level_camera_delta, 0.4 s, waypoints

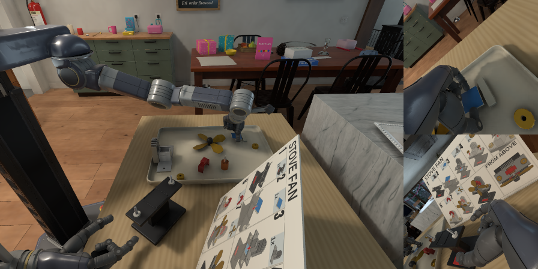R -177 412 248, 57 18 80, 82 1 -58, 46, tips 15 5 124, 15 88 125, 6 44 74, -10 40 66, -21 39 60. L 140 485 703, 1 100 0, 1 0 -100, 22, tips 17 -21 107, 17 -71 108, 6 -45 63, -10 -42 57, -22 -42 51. Base. Camera 497, 0 56 83, 100 1 0

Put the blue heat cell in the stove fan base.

R500500500500500500501t500500500i500500500m500500500r500501500l500500500 L499478500500500500485t500496499i500505499m500500500r500499499l500500500
